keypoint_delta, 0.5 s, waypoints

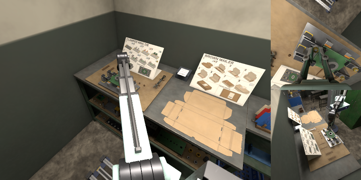R -88 664 765, 0 100 0, -100 0 2, 16. Base. Camera 792, 0 70 72, 100 0 0

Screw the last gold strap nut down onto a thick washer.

R501500499468500470529500529 B500500500
